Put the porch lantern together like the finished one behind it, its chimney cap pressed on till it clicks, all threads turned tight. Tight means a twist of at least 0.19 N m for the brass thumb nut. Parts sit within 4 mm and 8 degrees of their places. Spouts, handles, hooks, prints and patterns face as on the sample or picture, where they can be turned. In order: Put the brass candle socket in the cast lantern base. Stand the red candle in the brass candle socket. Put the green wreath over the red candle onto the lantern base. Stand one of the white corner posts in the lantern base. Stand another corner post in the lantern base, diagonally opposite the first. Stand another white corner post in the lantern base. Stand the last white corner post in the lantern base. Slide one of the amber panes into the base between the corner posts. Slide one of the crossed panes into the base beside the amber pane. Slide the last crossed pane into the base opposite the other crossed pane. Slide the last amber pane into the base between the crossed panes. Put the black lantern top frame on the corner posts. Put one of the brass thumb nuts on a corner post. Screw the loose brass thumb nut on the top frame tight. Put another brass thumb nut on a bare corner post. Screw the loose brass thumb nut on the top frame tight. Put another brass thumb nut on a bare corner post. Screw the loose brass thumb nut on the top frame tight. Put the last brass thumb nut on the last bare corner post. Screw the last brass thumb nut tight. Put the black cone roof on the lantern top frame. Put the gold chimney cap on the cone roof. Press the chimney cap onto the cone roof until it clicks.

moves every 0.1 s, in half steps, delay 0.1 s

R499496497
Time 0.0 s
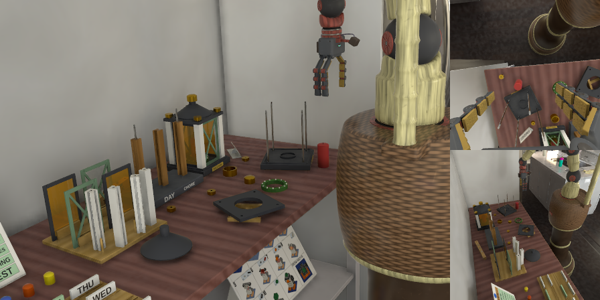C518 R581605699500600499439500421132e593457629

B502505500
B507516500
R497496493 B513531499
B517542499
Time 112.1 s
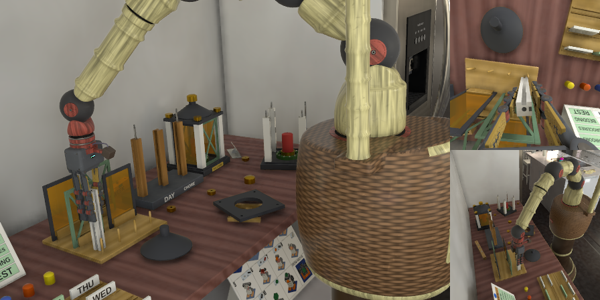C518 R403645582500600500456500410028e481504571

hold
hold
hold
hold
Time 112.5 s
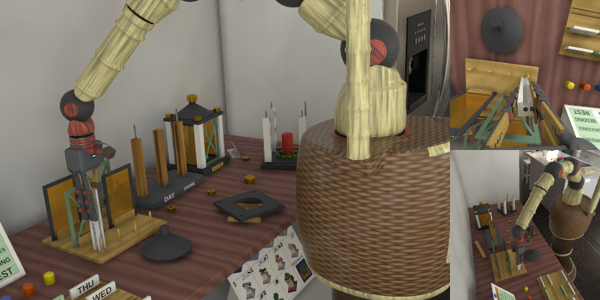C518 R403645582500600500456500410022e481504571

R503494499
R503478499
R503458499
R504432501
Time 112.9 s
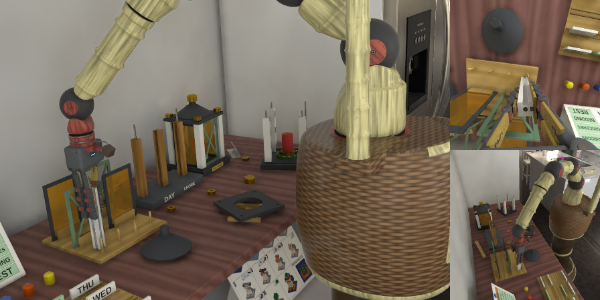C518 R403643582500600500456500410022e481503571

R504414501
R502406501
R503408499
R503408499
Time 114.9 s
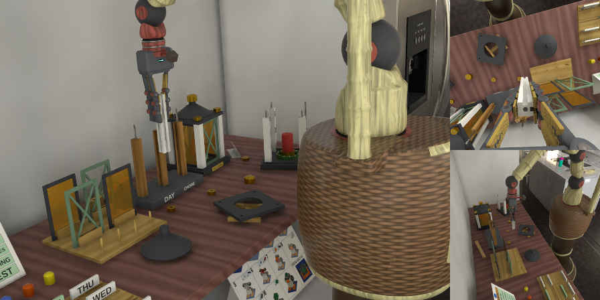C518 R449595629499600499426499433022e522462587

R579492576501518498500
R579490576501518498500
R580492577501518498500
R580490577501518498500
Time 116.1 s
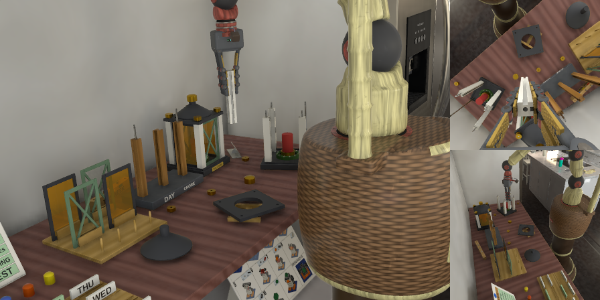C518 R499591679500600499405499468022e545460607

R577490575503518499500
R577490575501518498500
R577490575501518498500
R575494574501518498500
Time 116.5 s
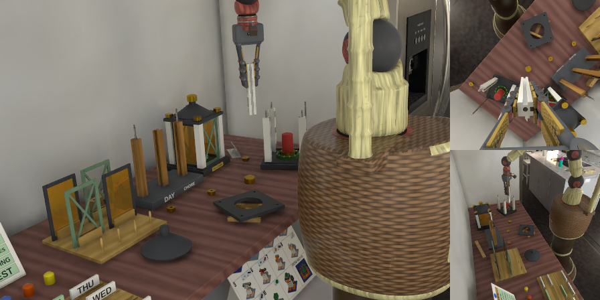C518 R516590696500600499402499481022e551462615

R575496574503518499500
R576496572503518499500
R576496572501518498500
R576498572501518498500
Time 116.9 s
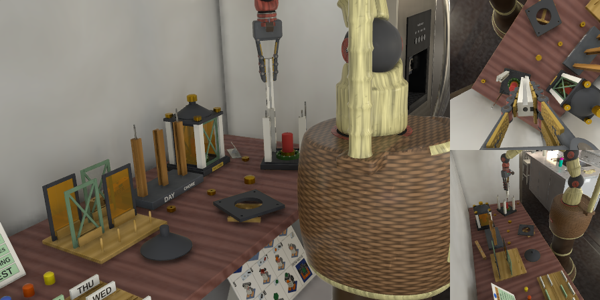C518 R532590713499600499400499495022e557466624

R575500574503518499500
R575500571503518499500
R575496571501518498500
R573496570501518498500
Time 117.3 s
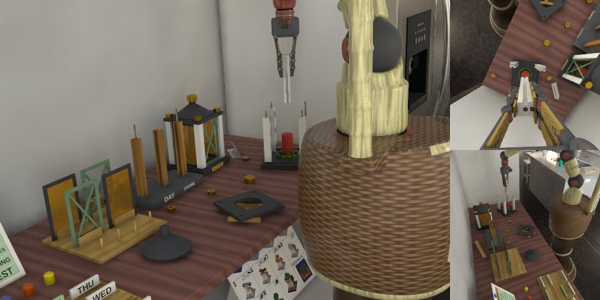C518 R549590730499600499400500509022e563473635

R570498568503516499500
R559500555503514499500
R545498541503512499500
R528496522
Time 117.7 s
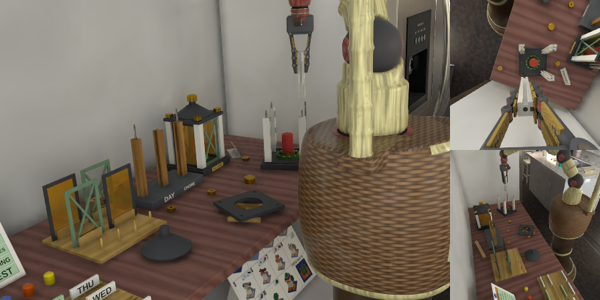C518 R563591744499600499402500520022e570482645

R515494510501502498500
hold
hold
hold
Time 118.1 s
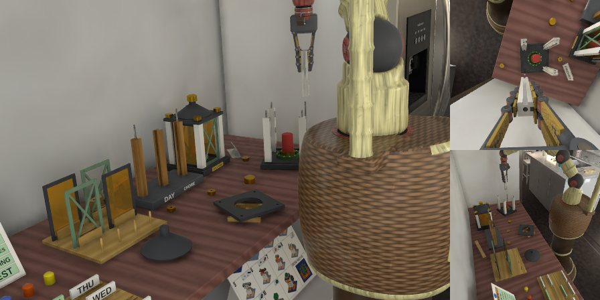C518 R566591747500600500403500522022e571485648

hold
hold
hold
hold
R497494493
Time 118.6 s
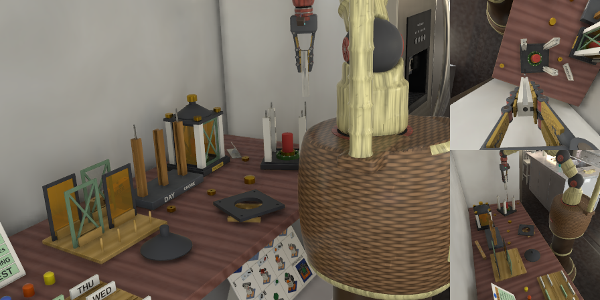C518 R566591747500600500403500522022e571485648

hold
hold
hold
hold
hold
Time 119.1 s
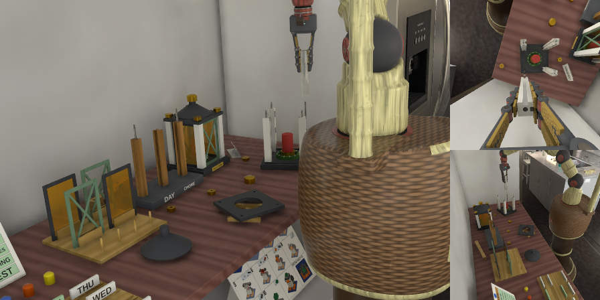C518 R565591747500600500403500522022e571485647

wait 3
R501496496
hold
hold
R499498487502502501500
R499502480
R498506479
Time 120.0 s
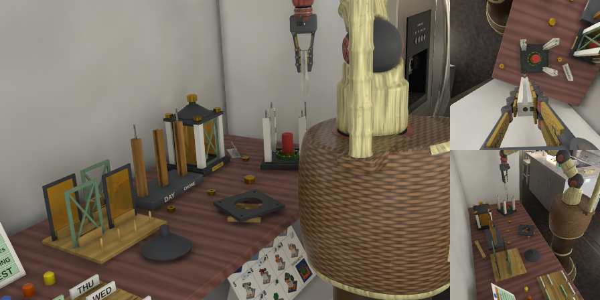C518 R565591746500600500403500523022e571484647

R497508483
R500510490
R501506496
R501504498
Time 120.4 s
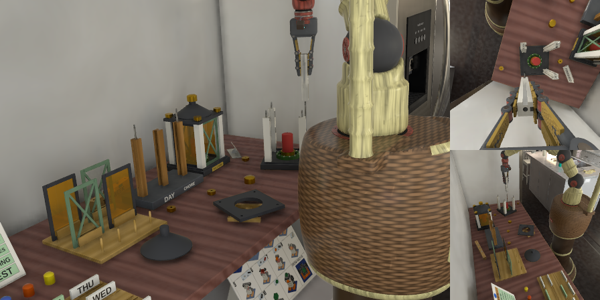C518 R565594743500600500403500523022e571483645

R501502496
R501502496
R501502496502500501500
hold
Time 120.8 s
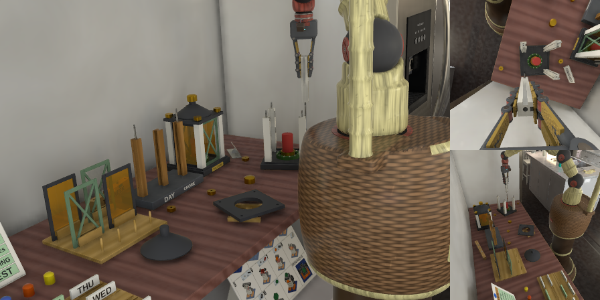C518 R565595744500600500403500523022e571484646

hold
hold
R499504497
R501512496
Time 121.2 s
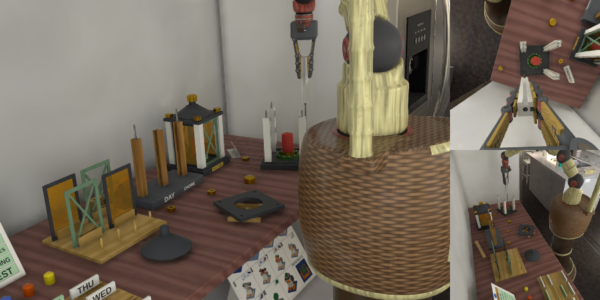C518 R565596744499600501403499523022e571484646

R501514496
R501510496
hold
hold
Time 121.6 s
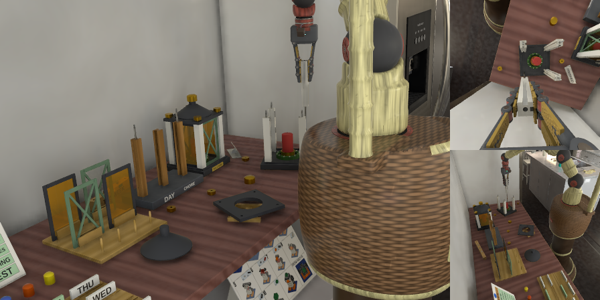C518 R565600743499600501403499523022e571485647

hold
hold
R501514498
R501532498
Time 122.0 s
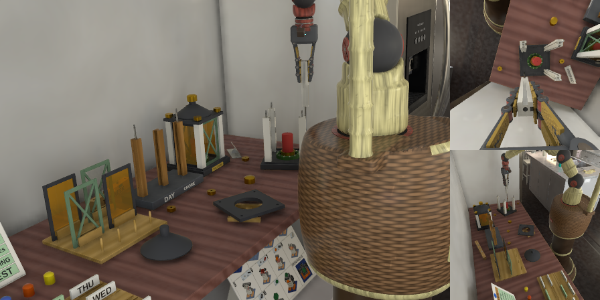C518 R565600743499600501403499523022e571485647

R499554497
R499564497
R501576496
R502576497
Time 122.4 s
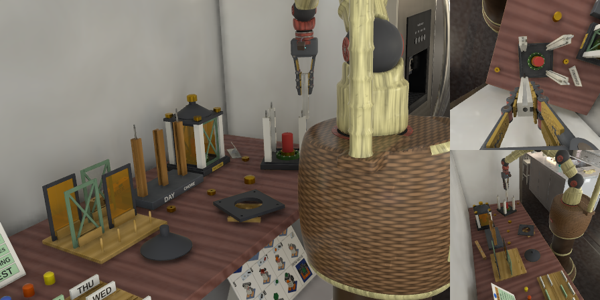C518 R565613743499600500403499523022e571491650

R501578496
R501578496
R501574496
R499566497
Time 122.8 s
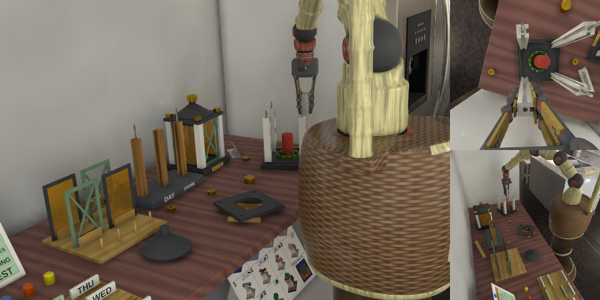C518 R565631743499600500403499523022e571500655

R499546497
R501528496
R501518496
R501514496
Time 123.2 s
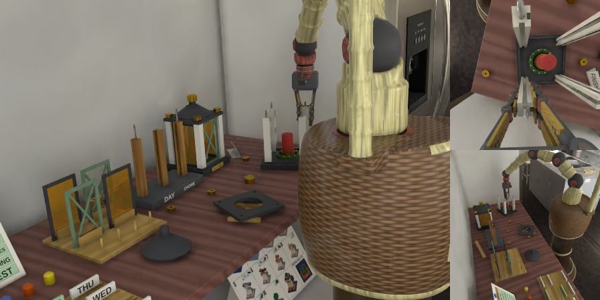C518 R565641743499600501403499523022e571507658

R499506497
hold
R501500496
hold
R501500496500500500513
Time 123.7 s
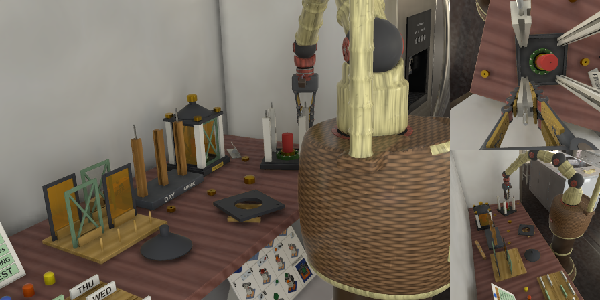C518 R565643743499600501403499523022e570509659

hold
hold
hold
hold
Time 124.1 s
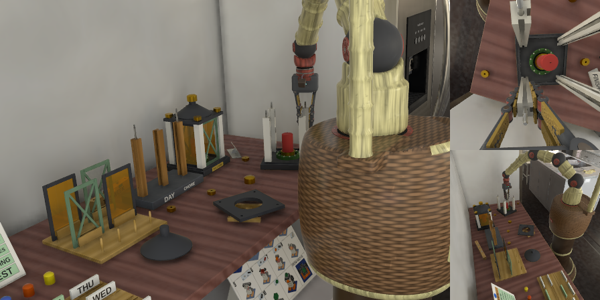C518 R565643744500600500403499523022e570509659

hold
hold
hold
hold
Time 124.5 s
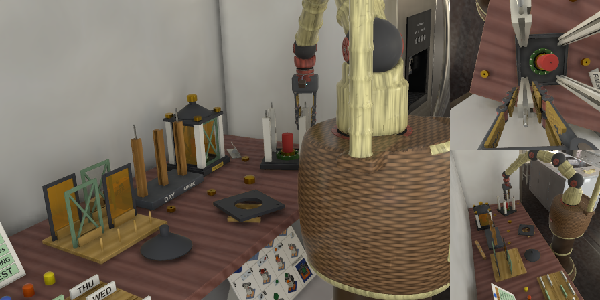C518 R565643743499600500403499523035e570509659

hold
R501478498
R501456498
R501430498
R501416496
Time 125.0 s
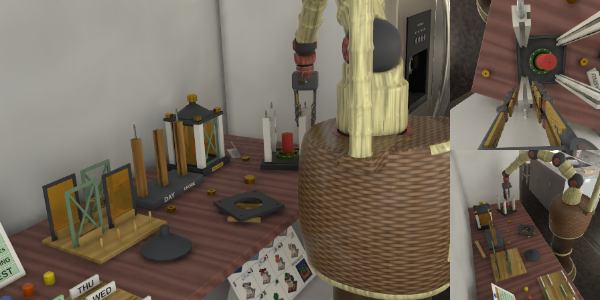C518 R565639744499600501403499523035e571507658

R501408496
R497408493
R487410486499502502500
R471416475
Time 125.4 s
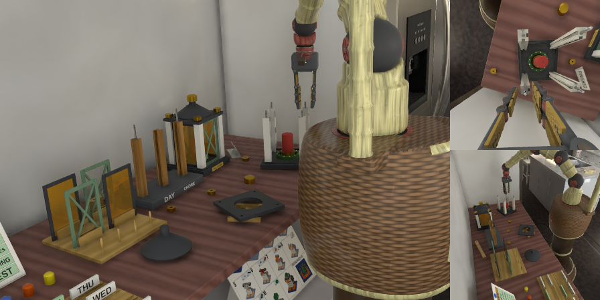C518 R565621743499600501403499523035e571495652

R447446454498504499500
R425476436498506499500
R414496428498506499500
R414496428500506500500
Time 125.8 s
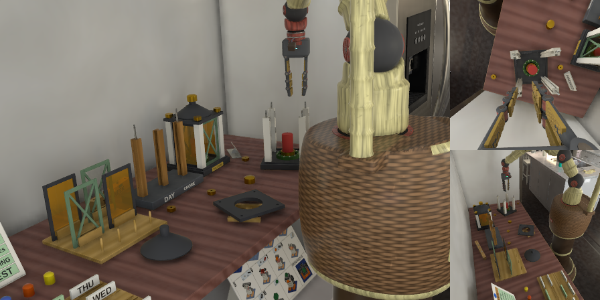C518 R554610734499600501403499526035e566484644

R416498428499506502500
R418496429499506502500
R418496429499506502500
R415496429499508502500
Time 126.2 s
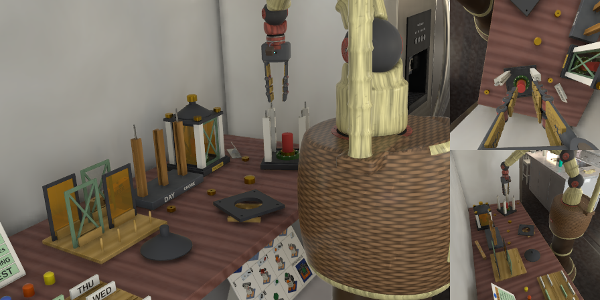C518 R536610719500600501405500530035e557478636

R416500428499508502500
R415500429499506502500
R416502428497506501500
R417502430500506500500
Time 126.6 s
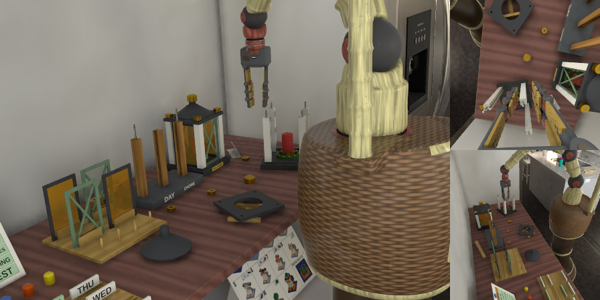C518 R517610704500600501406499535035e549474628

R417504430500506500500
R417504430499506502500
R416506428499506502500
R416506428499506502500
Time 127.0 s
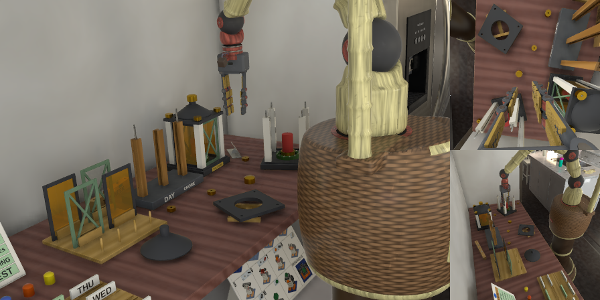C518 R499612690500600501408500540035e540472621

R417504430499506502500
R417504430499506502500
R418506429499506502500
R418506429499506502500
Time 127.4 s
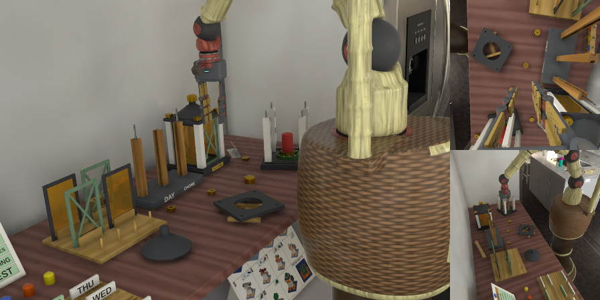C518 R481614674500600501410500544035e530472614

R417504430499506502500
R417504430499506502500
R418506432499506502500
R418506432499506502500
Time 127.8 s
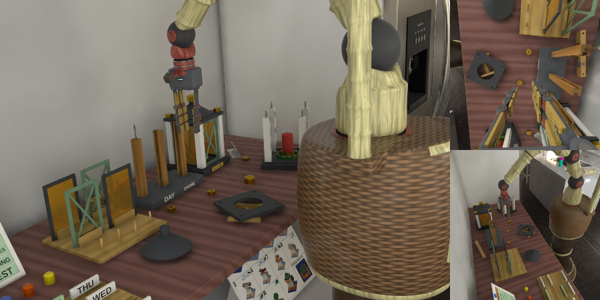C518 R462615659501600501412500548035e521474607

R418504432499506502500
R418504432499506502500
R420506433499506502500
R420506433499506502500
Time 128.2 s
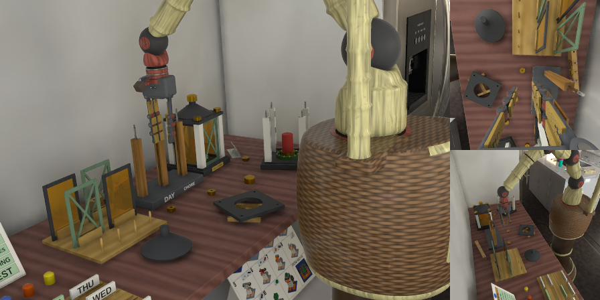C518 R444617644501600501415500552035e511478601

R419504434499506502500
R419504434499506502500
R425504436499506502500
R431504442499506502500
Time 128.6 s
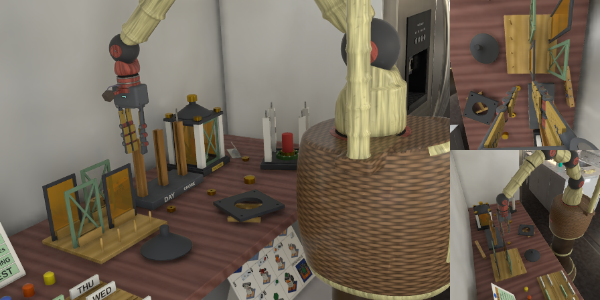C518 R426619629501600500417501556035e500484594

R449502455499504502500
R467500470
R487496486501502503500
hold
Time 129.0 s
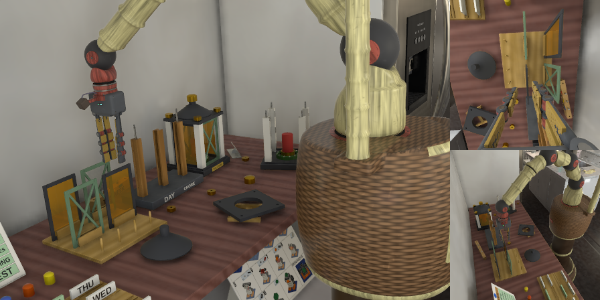C518 R413621619501600500419501559035e494489589

hold
R503496502499500502500
hold
hold
